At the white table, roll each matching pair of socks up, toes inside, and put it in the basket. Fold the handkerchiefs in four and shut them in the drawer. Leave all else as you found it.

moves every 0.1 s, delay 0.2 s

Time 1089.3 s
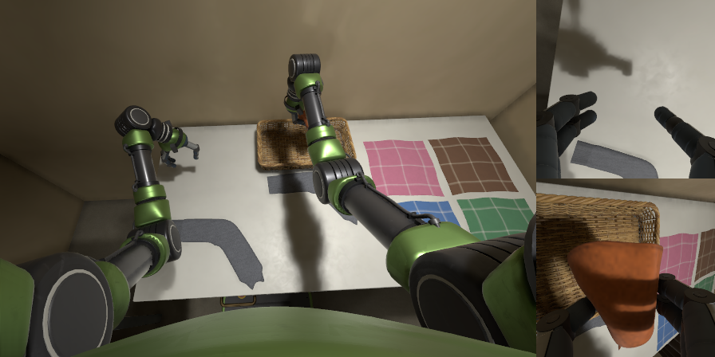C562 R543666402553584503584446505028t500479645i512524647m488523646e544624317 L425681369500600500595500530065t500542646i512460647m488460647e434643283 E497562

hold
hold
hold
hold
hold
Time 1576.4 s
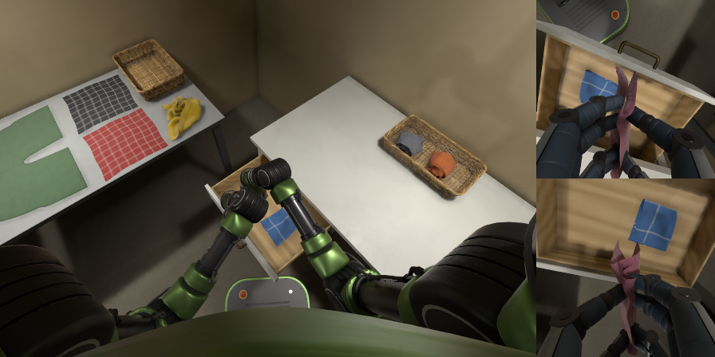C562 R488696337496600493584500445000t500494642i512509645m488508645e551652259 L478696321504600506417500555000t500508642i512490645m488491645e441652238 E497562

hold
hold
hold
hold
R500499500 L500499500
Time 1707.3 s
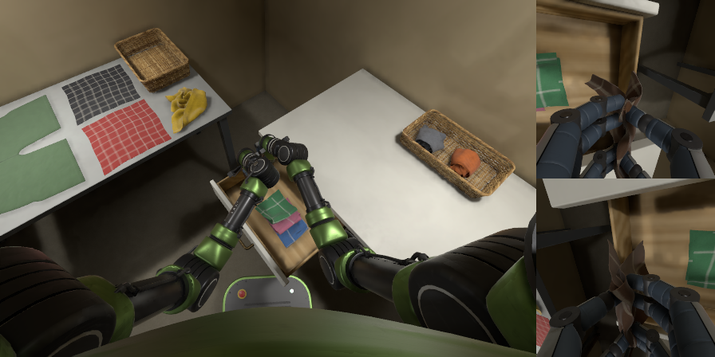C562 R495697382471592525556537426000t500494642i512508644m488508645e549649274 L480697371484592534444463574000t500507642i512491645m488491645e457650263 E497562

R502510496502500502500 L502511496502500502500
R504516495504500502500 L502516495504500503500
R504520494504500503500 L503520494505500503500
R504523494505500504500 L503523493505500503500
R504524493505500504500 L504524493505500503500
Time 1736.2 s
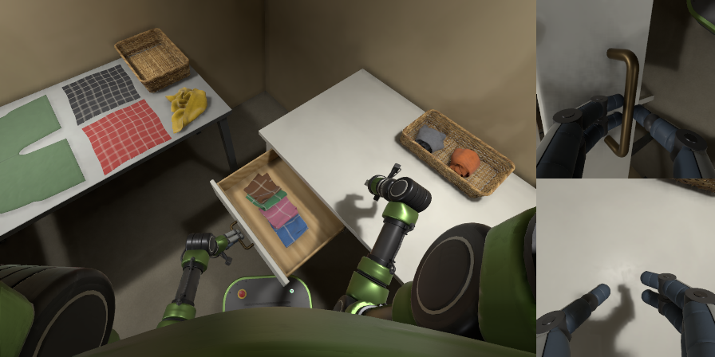C562 R604688341545585528577479440034t500474646i512525647m488525647e551652241 L472740313559567546447574459007t500516646i512491647m488492648e445649219 E497562

Lt500472485i500520489m500522488
Lt500471483i500523487m500524487
R500499499
hold
Li500519489
hold
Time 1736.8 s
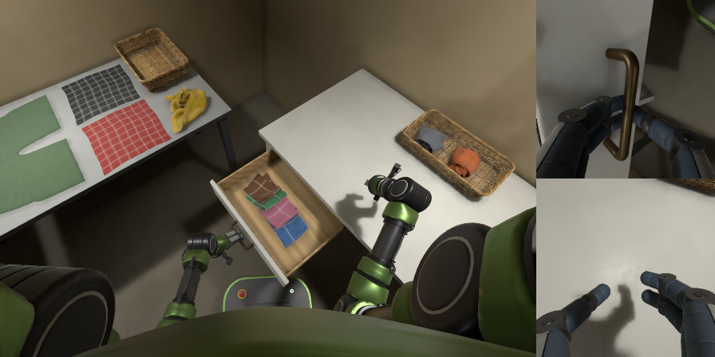C562 R604688340545585528577479440034t500474646i512525647m488525647e550652240 L472741313559567545447574459000t500510643i512496645m488497646e445649219 E497562

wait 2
L497495497
L498495498
L499496499
L501496500
L503496501
L506496504
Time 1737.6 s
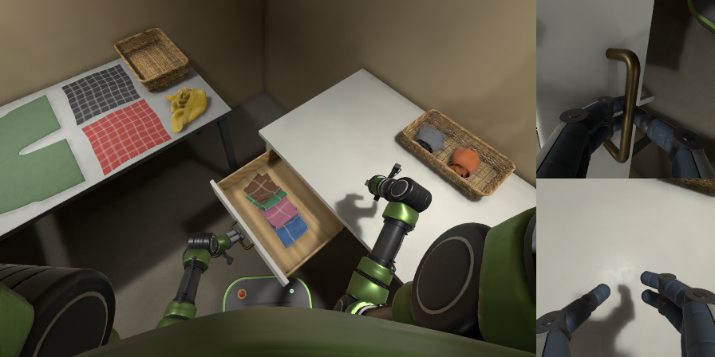C562 R604688340545585528577479440034t500474646i512525647m488525647e550652240 L472741313559567545447574459000t500509643i512498644m488499645e445649219 E497562

L509496507t500475485i500514492m500515491
L514496511t500476486i500513492m500514491
L519496515
L523496519m500513492
L526495523
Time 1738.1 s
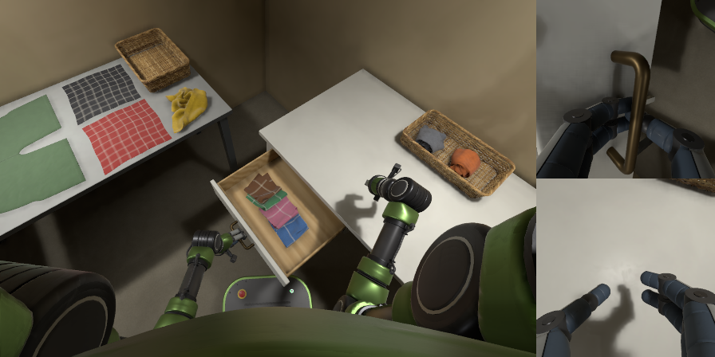C562 R604688341545585528577479440034t500474646i512525647m488525647e551652241 L476742315559567545447574459000t500508642i512503642m488504642e444649222 E497562

L529495525
L530495526
L531495526
L531495526
L531495526
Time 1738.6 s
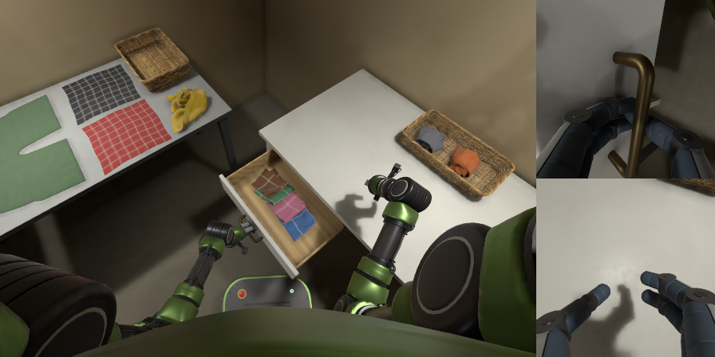C562 R604688341545585528577479440034t500474646i512525647m488525647e551652241 L487742323559567545447574459000t500508642i512504641m488504642e443651231 E497562

L531495526
L531495526
L531495526
L531494526
L532494526
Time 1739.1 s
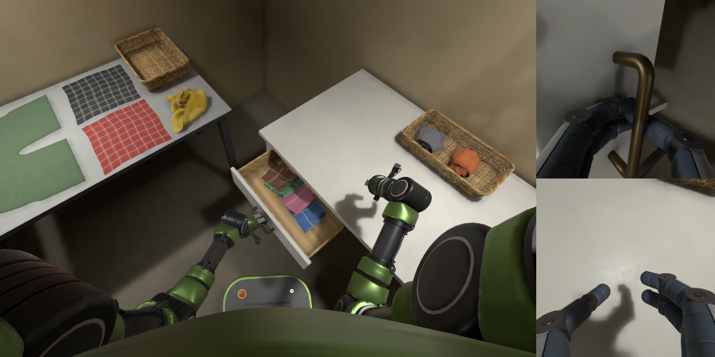C562 R604688341545585528577479440034t500474646i512525647m488525647e551652241 L499742333559567545447574459000t500508642i512504641m488504642e446652243 E497562

L532494526
L532494526
L532494526
L532494526
L532494526
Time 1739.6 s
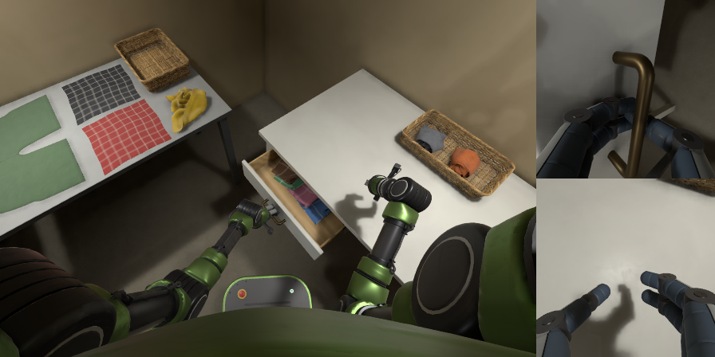C562 R604688341545585528577479440034t500474646i512525647m488525647e551652241 L511742342559567545447574459000t500508642i512504641m488504642e451652255 E497562

L532494526
L531494525
L531494525
L530494524
L529494523
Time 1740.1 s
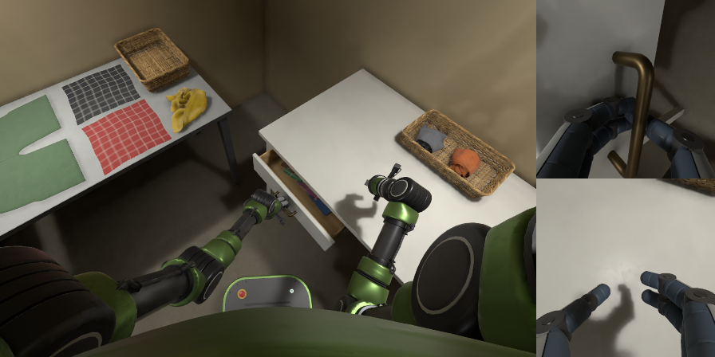C562 R604688341545585528577479440034t500474646i512525647m488525647e551652240 L523742351559567545447574459000t500508642i512504641m488504642e460649268 E497562

L526494521
L523494519
L520494516
L517494514
L514494512
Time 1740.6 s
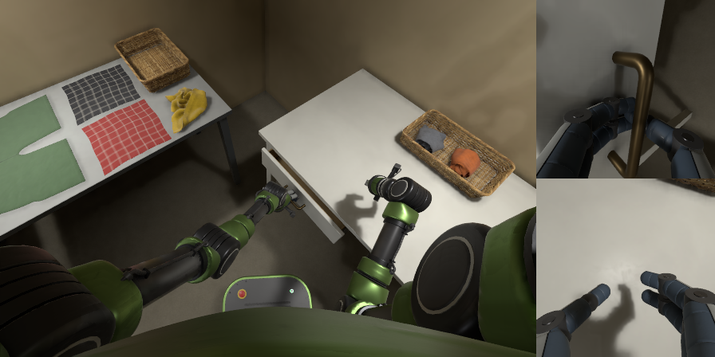C562 R604688340545585528577479440034t500474646i512525647m488525647e551652240 L532742358559567545447574459000t500507642i512504641m488504642e469642280 E497562

L512494510
L511494510
L511494509
L511494509
L510494509
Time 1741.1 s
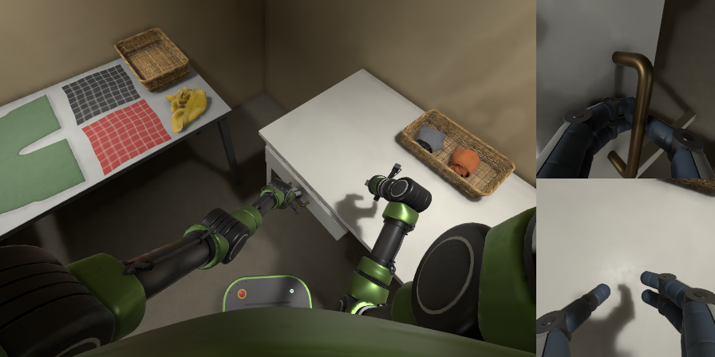C562 R604688340545585528577479440034t500474646i512525647m488525647e551652240 L536742362559567545447574459000t500507642i512504641m488504642e475637288 E497562

L509493508
L508493506e517476523
L506492505
Le508488511
hold
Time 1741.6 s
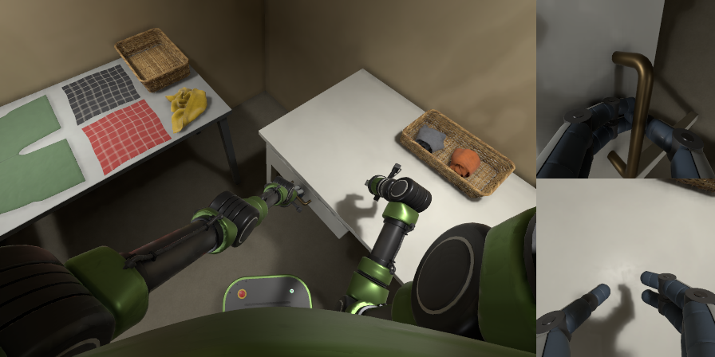C562 R604688340545585528577479440034t500474646i512525647m488525647e550652240 L538742363559567545447574459000t500507642i512504641m488504642e481630296 E497562

hold
hold
Le504495505
R500500499 Le507489510
R500501499 Le510485514
R500502499 Le510485515
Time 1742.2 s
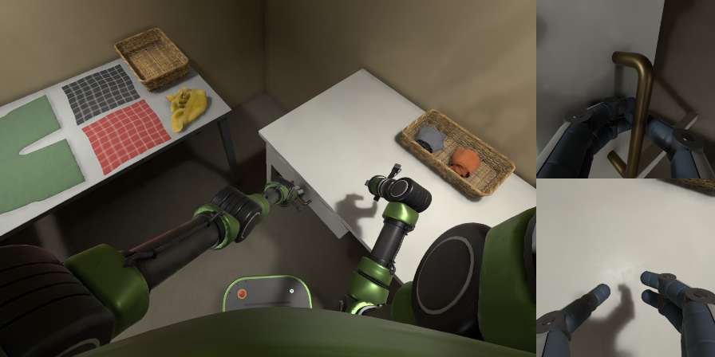C562 R604688340545585528577479440034t500474646i512525647m488525647e550652240 L538743363559567545447574459000t500507642i512504641m488504642e483627297 E497562

R499502499 L505493504e508490511
Le505494506
hold
R500500499 L504493504
hold
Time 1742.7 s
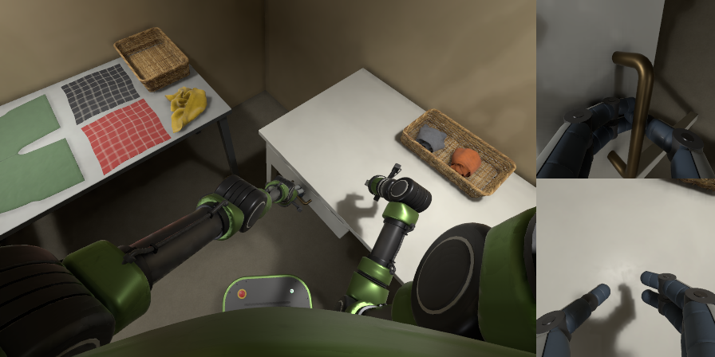C562 R604688340545585528577479440034t500474646i512525647m488525647e550652240 L538741363559567545447574459000t500507642i512504641m488504642e486622302 E497562

hold
hold
L505493505
L506493506
L507493506
Le489521482
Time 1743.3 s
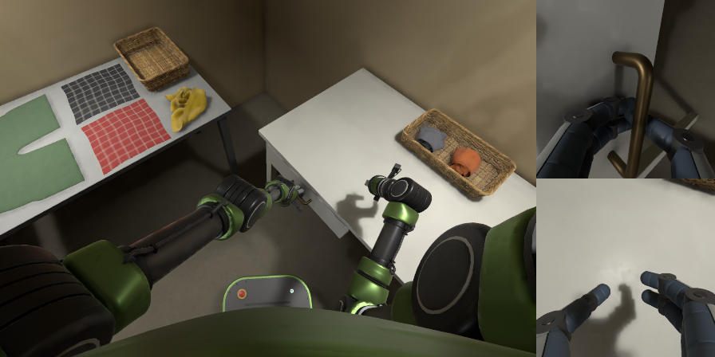C562 R604688340545585528577479440034t500474646i512525647m488525647e550652240 L539741363559567545447574459000t500507642i512504641m488504642e486622302 E497562

L506492505
hold
hold
hold
Le499502499
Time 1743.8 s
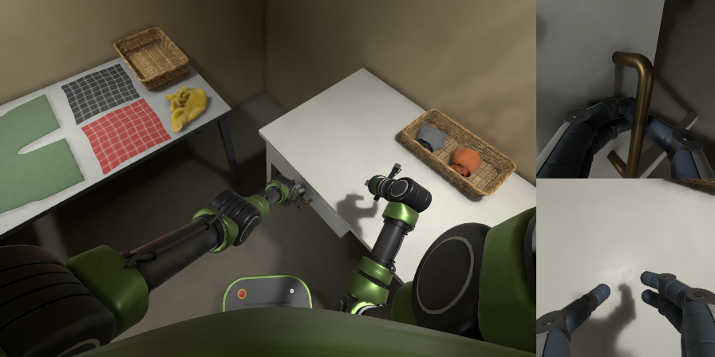C562 R604688340545585528577479440034t500474646i512525647m488525647e551652240 L539741364559567545447574459000t500507642i512504641m488504642e482629296 E497562

R500501498 Le495511492
R500505498e500506500 Le490520486
R499509499e500510500 Le488525483
R499512499e500513500 Le489527483
R500514499e500515500 Le490527485
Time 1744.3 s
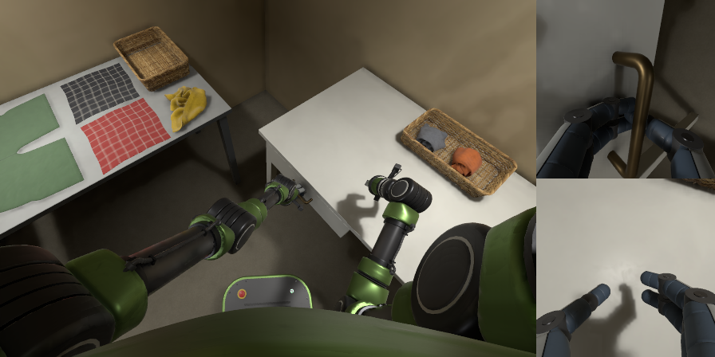C562 R604688340545585528577479440034t500474646i512525647m488525647e550651240 L539740364559567545447574459000t500507642i512504641m488504642e479632292 E497562

R500514499e500515501 Le492525488
R500513499e500514501 Le494520492
R500509499e500511501 Le497514496
R500505499
hold
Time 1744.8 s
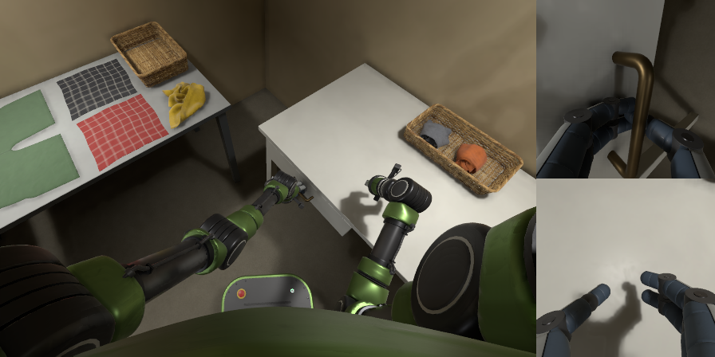C562 R604688340545585528577479440034t500474646i512525647m488525647e550651240 L539734364559567545447574459000t500507642i512504641m488504642e474638285 E497562

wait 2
L505493505
L507493506
L508493506
L508493507
L508493507
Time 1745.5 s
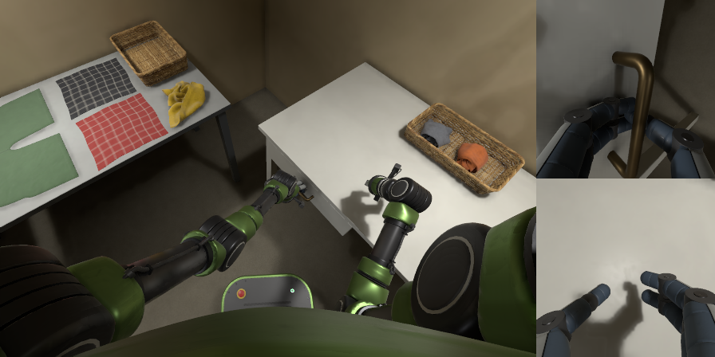C562 R604688340545585528577479440034t500474646i512525647m488525647e550652240 L540733364559567545447574459000t500507642i512504641m488504642e474639284 E497562

L508493507
hold
hold
hold
L506493505
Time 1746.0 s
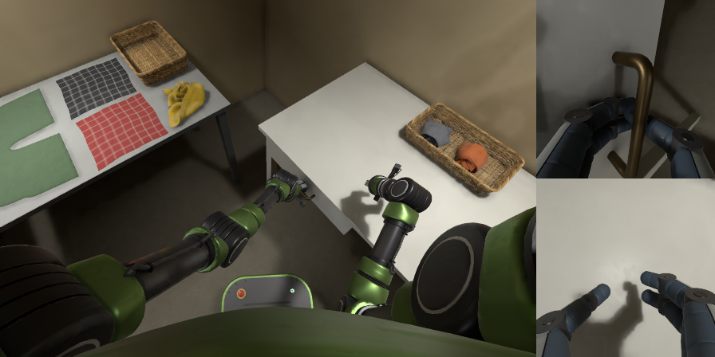C562 R604688340545585528577479440034t500474646i512525647m488525647e550652240 L541733365559567545447574459000t500507642i512504641m488505642e475638286 E497562

L508493506
L509493507
L509493508
L510493509i500510494
L511493509
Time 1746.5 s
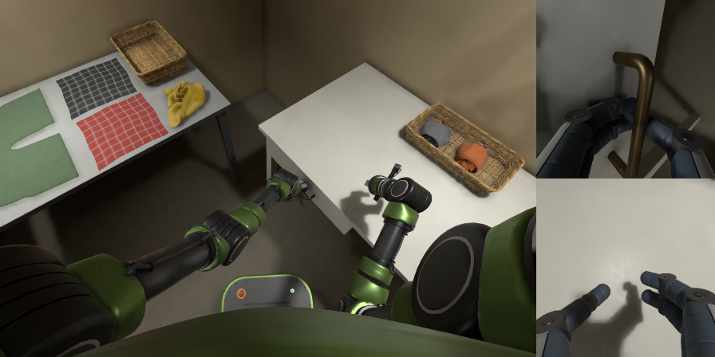C562 R604688341545585528577479440034t500474646i512525647m488525647e551652240 L542733365559567545447574459000t500507642i512505641m488505642e476637287 E497562

hold
hold
hold
L507495506
L503495503
L499496500t500482491i500503497m500505496
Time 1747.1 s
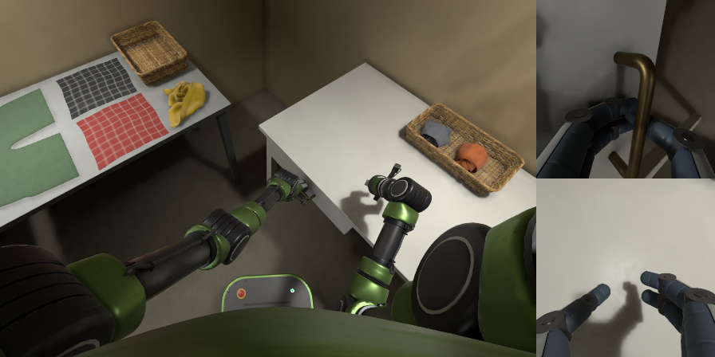C562 R605688341545585528577479440034t500474646i512525647m488525647e551652241 L542733366559567545447575459000t500508642i512506641m488506642e477637288 E497562

L496497497t500496499i500491503m500492502
L494497495t500506503i500484505m500483504
L494496495t500508504i500483505m500483504
L495496496t500512503i500480504m500480504
L497497498t500506502i500484503m500484503
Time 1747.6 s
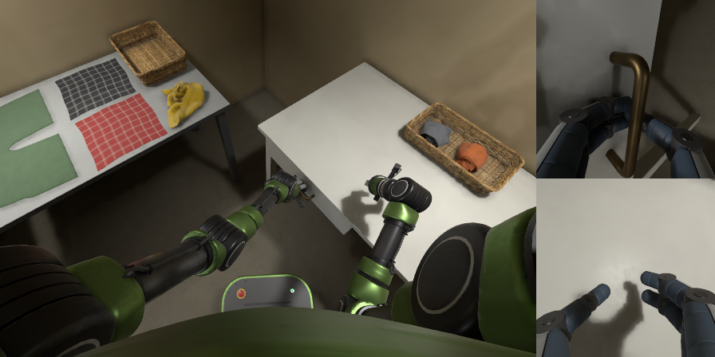C562 R604688340544585528577479440034t500474646i512525647m488525647e550652240 L539733364559567546447574459000t500509643i512497644m488497644e473639284 E497562

L498497499t500506500i500483501m500483501
L498497499i500486501m500486501
Lt500505499i500486500m500486500
L500496500t500503500
hold
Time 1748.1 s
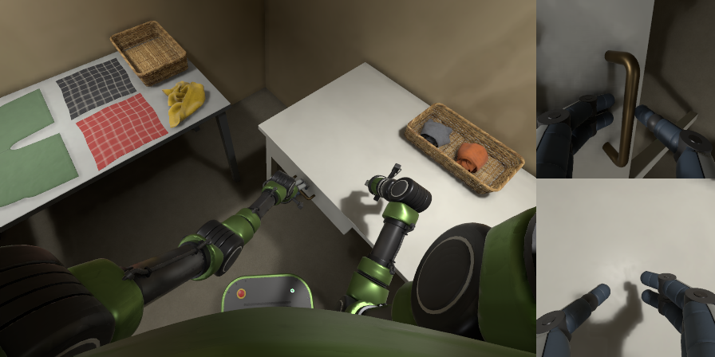C562 R604688340545585528577479440034t500474646i512525647m488525647e550652240 L538732363559567545447574459024t500520646i512478646m488478646e471641282 E497562

Li500493501m500493501
Li500495501
Li500496502m500496502
L502497501
Li500497502m500497502
Li500497502m500497502
Li500498502m500498502
L501498501
Li500498501m500498501
Lm500498501
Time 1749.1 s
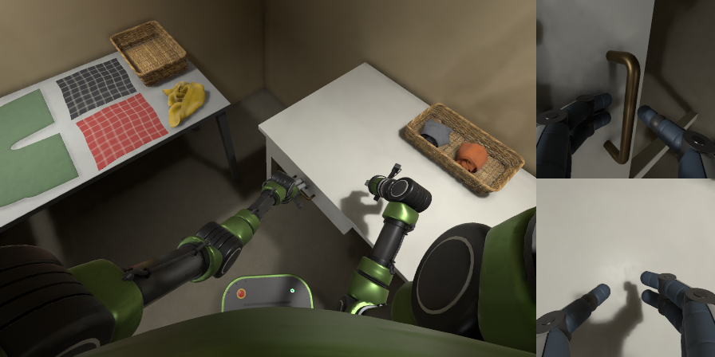C562 R604688341545585528577479440034t500474646i512525647m488525647e550652240 L538731363559567546447574459028t500522646i512477647m488477647e471642281 E497562

Li500498501
R499499499 L500498500m500498501
R499498499 L498496498i500498501
R499497498t500499500i500501500m500501500 L495493496i500498500m500498500
R499495498 L492490494
R498494497t500498500i500502500m500502500 L490488492t500501500i500500499m500500499
R498492497t500498500m500502500 L488486490i500501499m500501499
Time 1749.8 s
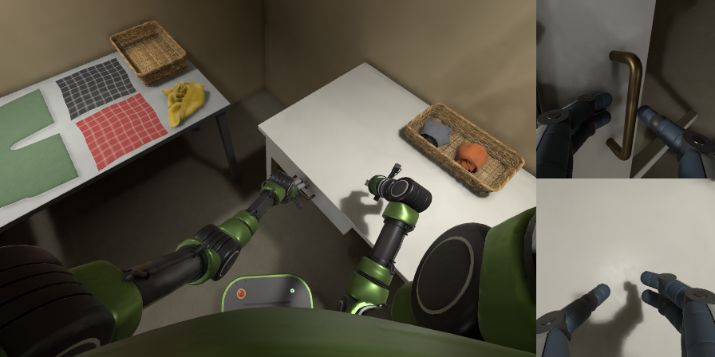C562 R604688340545585528577479440035t500473646i512525647m488525647e550652240 L536730362559567546447574459029t500522646i512476648m488476648e469643279 E497562

R498492496t500497500i500504500m500503500 L486484489t500504500i500499499m500499499
R498490496t500497500m500503500 L484482487
R498489495t500497500i500503500m500503500 L482480486t500504500i500497500m500497500
R497488495t500496500i500504500m500504500 L480478485t500504500i500496500m500496500
R497487495 L479478484i500496500m500496500
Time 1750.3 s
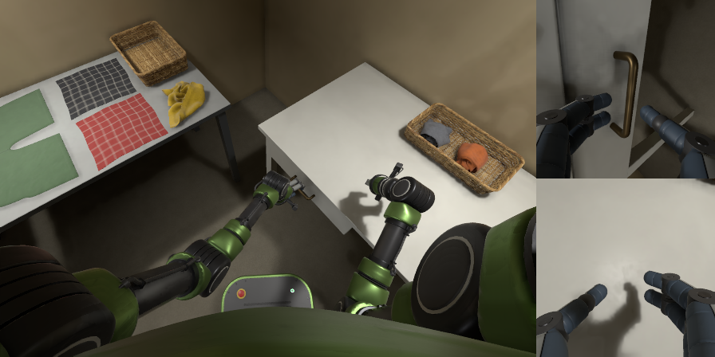C562 R603684339544585528577480440042t500470646i512529647m488529647e550651240 L531723357559567545447574459033t500526646i512476647m488476646e463647271 E497562

R497487495t500495500i500505500m500505500 L479478484t500505500i500495500m500495500
R498487495t500497500 L478478484
R498488495t500495500i500505500m500505500 L475479484t500506500i500494500m500495500
R498488496 L473480484t500503500i500496500
R497488495t500495500i500505500m500505500 L471481484t500506500i500494500m500494500
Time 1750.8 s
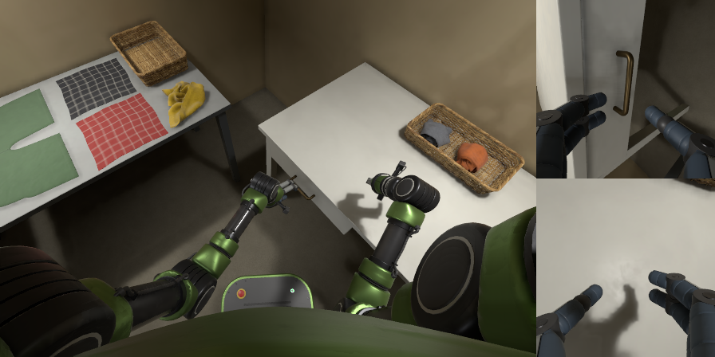C562 R603679337544585528577479440052t500465646i512534647m488534647e550651239 L521713351559567545447574459044t500531646i512470647m488470647e455651260 E497562

R497489495 L471481484t500503500i500497500m500496500
R498489495t500495500i500505500m500505500 L470481484t500506500i500494500m500493500
R498489496 L470481484t500503500i500496500m500496500
R498489496t500495500i500505500m500505500 L470481484t500507500i500493500m500493500
R498488496m500504500 L471481484t500504500i500496500m500497500
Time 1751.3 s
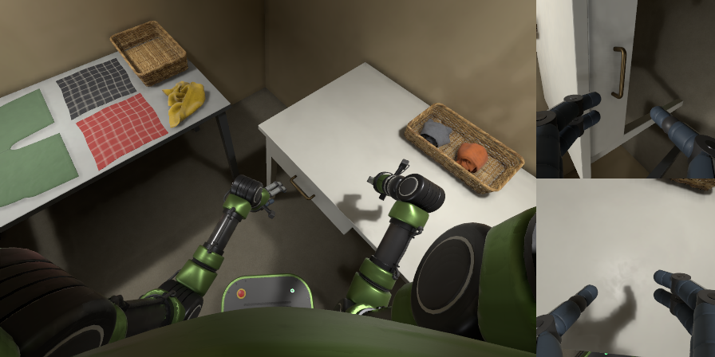C562 R602674336544585528577479440064t500458646i512540647m488540647e549651239 L508705344559567545447574459058t500538646i512463647m488463647e448652249 E497562

R498489495t500495500i500505500m500505500 L471482483t500507500i500493500m500493500
R498488495m500504500 L470482483t500504500i500496500m500496500
R498489495t500496500i500505500m500505500 L471482484t500506500i500493500m500493500
R498489496t500496500i500504500m500504500 L472482485i500496500m500496500
R498490496m500504500 L475484487t500505500i500495500m500495500
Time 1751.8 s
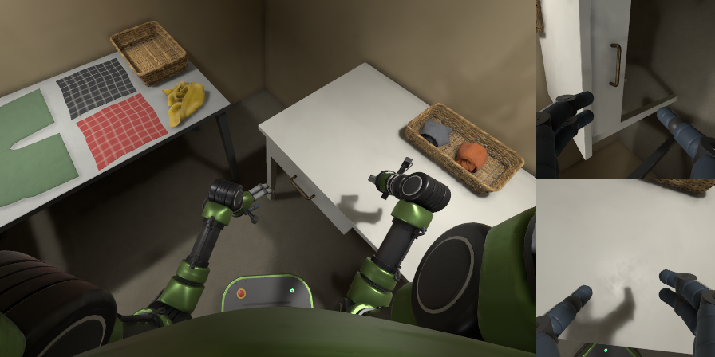C562 R601669334545585528577479440076t500452646i512546647m488546647e549651239 L495696337559567545447574459072t500545646i512456647m488456647e444652238 E497562

R499492497m500502500 L480487489t500504500i500496500m500496500
R499495497 L487492493i500497500m500497500
L493496495
L497498498
hold
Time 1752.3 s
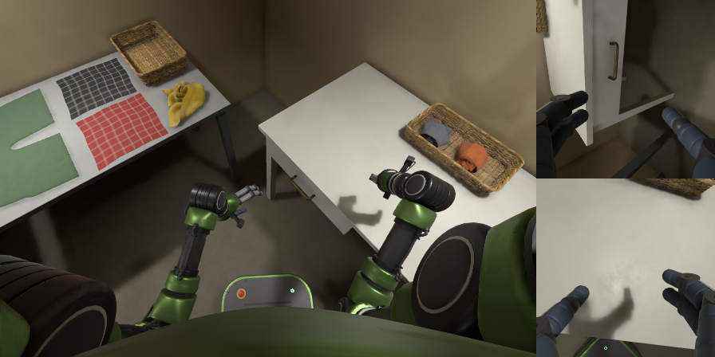C562 R600666333545585528577479440083t500449646i512549647m488550647e550651239 L486691332559567545447574459084t500551646i512450647m488450647e443651231 E497562

hold
hold
hold
hold
hold
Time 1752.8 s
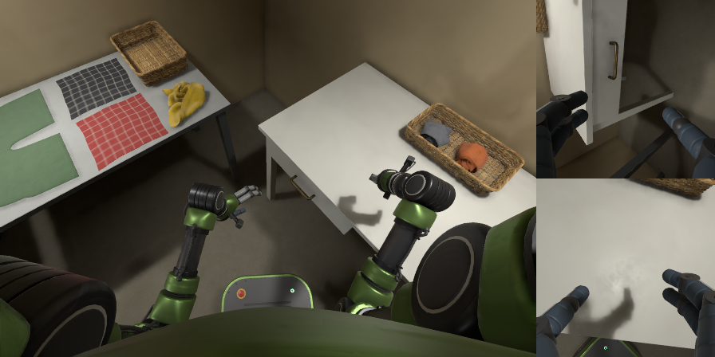C562 R600666333545585528577479440083t500449646i512549647m488550647e550651239 L485690332559567545447574459085t500552646i512450647m488450647e443651230 E497562

hold
hold
hold
hold
hold
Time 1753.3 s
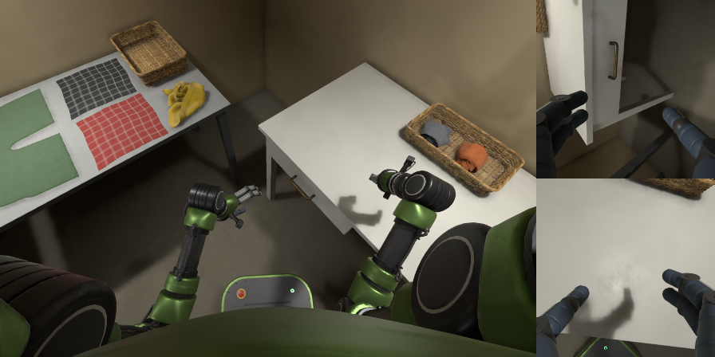C562 R600666333545585528577479440083t500449646i512549647m488550647e550651239 L485690332559567545447574459085t500552646i512450647m488450647e443651230 E497562

done
